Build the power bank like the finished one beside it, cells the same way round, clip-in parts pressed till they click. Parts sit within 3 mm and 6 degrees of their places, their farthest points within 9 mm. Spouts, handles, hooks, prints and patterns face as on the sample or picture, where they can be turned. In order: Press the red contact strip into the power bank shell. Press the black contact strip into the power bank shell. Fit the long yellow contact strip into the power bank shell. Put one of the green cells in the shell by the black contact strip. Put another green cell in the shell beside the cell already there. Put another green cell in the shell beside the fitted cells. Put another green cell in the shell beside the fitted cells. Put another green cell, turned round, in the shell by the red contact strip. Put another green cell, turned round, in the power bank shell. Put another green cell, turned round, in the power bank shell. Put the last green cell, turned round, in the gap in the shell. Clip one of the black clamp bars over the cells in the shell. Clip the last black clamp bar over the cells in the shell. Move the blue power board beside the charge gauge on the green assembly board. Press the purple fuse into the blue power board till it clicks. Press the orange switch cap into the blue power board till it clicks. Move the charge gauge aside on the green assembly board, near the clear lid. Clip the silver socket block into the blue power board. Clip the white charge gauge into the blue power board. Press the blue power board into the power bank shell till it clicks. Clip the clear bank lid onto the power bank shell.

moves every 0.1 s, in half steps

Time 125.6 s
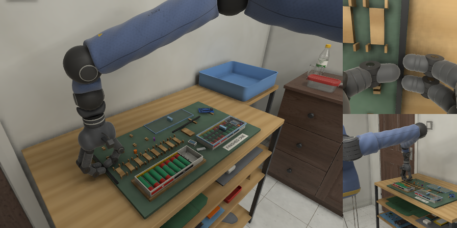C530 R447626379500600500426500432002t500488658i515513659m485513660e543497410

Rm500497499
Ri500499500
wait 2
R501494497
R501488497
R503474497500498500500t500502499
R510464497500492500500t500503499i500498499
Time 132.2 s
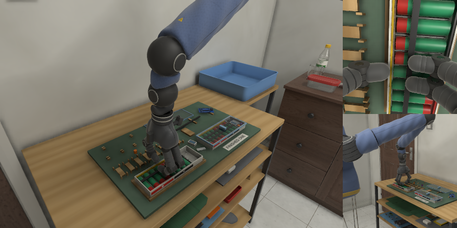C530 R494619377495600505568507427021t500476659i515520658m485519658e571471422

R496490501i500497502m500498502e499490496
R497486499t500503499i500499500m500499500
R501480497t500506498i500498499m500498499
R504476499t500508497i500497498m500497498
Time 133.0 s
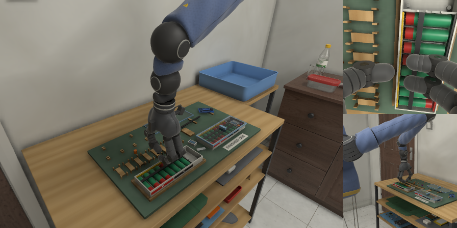C530 R496612383494600506568508427012t500482658i515517660m485516659e578465424

R545498616499498496500m500501501
R545498624500500494500t500499501i500501500e588540552
R545498624500500494500e593574563
R547500624500498492500e583560550
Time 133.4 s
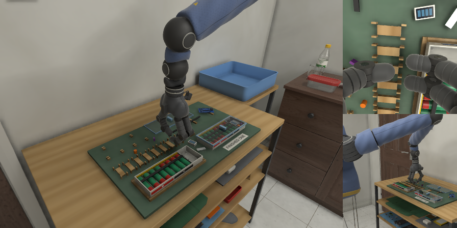C530 R505612408498600505569505428012t500482659i515517660m485516660e596472434

R547498624500498492500e567540534
R546498620500500494500e561544529
R543502617501500496500
R542512608501500496500
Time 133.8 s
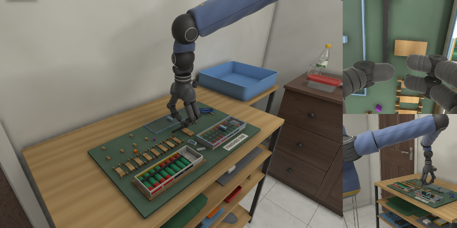C530 R515613434502600503570501428012t500482659i515517660m485517660e611480440

R530520577
R516524543
R505516515
R501504504
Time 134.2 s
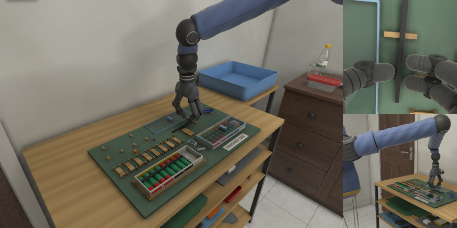C530 R519617446503600503570500428012t500482659i515517660m485517660e614483442

R499498498502500499500
hold
hold
R501510497
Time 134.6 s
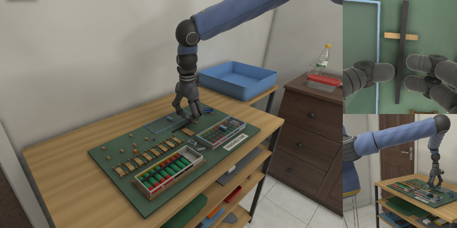C530 R519617446504600503570500428012t500482659i515517660m485517660e614483442

R503522497499504498500
R503526497
R501522497e498532507
R501516496e505534509
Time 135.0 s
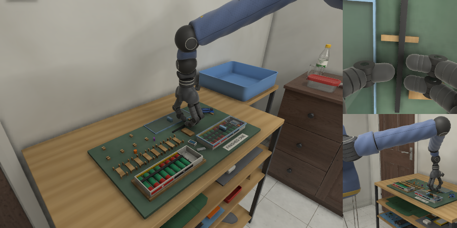C530 R519622446505600503568499427012t500482659i515517660m485517660e613487443

R501510496e507532508
Re504520505
hold
hold
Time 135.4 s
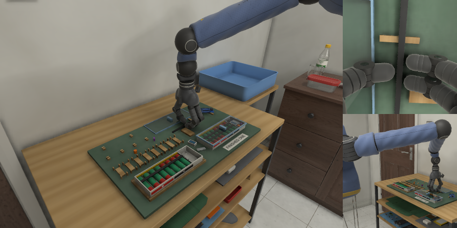C530 R519624446504600503568499427012t500482659i515517660m485517660e614491444

hold
Rt500504500i500496500m500496500
Rt500505500m500495500
Rt500505500i500496501m500495500
Rt500504500i500495500m500495500
